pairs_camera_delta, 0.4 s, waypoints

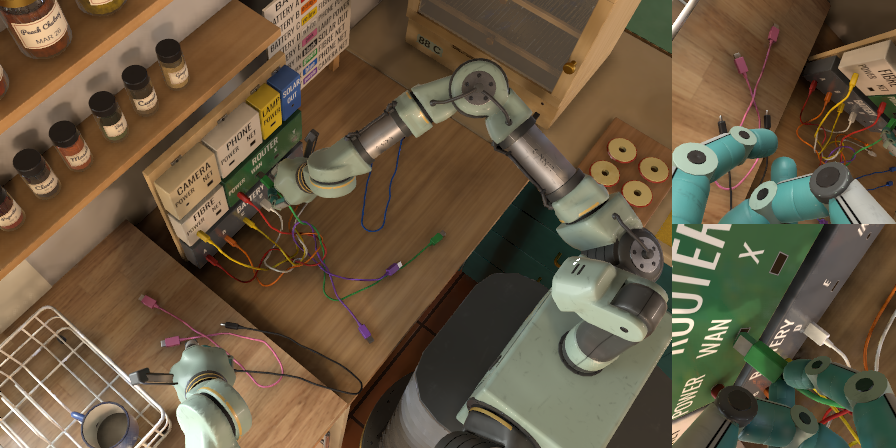R -125 -77 1345, -50 5 86, 60 74 30, 15, tips 0 28 100, 6 5 145, -11 4 146. L -224 203 1051, -30 -18 94, -32 -91 -27, 20, tips 0 -28 100, 12 -7 146, -11 -7 146. Base. Camera 1333, 2 -45 -89

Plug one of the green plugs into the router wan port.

R: position x=+1 y=+1 z=+0 rotation rx=+0.6 ry=+0.2 rz=+0.2 grip=-15 index index_x=-9 index_y=-3 index_z=-5 middle middle_x=+8 middle_y=+0 middle_z=-4 | L: position x=+0 y=+0 z=+0 grip=+1 thumb thumb_x=+0 thumb_y=-1 thumb_z=+0 index index_x=+1 index_y=-1 index_z=-1 middle middle_x=+0 middle_y=+0 middle_z=+0 | base forward=+0 left=+0 turn_left=+0.0
